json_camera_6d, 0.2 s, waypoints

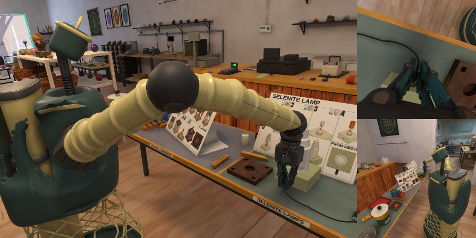R 396 230 881, 6 94 35, -67 -22 71, 11. Base. Camera 593, -7 -93 -35
{"arm": {"position": [0.396, 0.230, 0.881], "rotation": [-0.742, 0.277, -0.610, -0.667, -0.220, 0.712], "gripper": 0.011}, "base": [0.000, 0.000, 0.000]}

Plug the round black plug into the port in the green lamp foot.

{"arm": {"position": [0.400, 0.227, 0.885], "rotation": [-0.740, 0.281, -0.611, -0.669, -0.219, 0.710], "gripper": 0.000}, "base": [0.000, 0.000, 0.000]}
